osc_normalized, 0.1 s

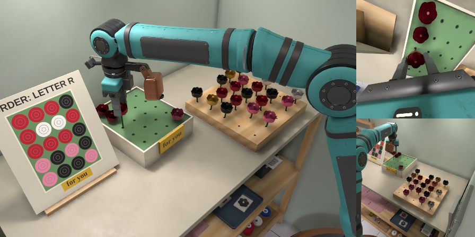R 770 356 943, 0 0 -100, 63 -78 0, 42. Camera 71 706 1515, 60 -50 -63, -63 -77 1

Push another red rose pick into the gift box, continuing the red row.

[-0.003, -0.004, -0.074, 0.000, 0.000, 0.000, 0.33]
